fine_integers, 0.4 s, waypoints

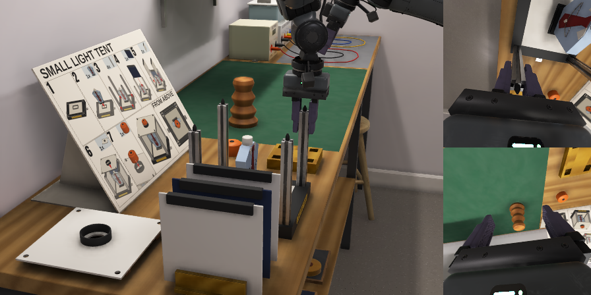R 367 -233 268, 37 1 -93, 0 100 1, 94. L 346 205 171, 1 0 -100, 100 0 1, 24. Base. Camera 151 1441 606, 28 -89 -36, -95 -30 -1
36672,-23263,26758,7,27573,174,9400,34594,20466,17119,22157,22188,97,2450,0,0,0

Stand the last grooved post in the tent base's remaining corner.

36644,-23250,26782,9,27577,173,9400,34554,20559,17119,22270,22106,37,4350,-35,-28,0
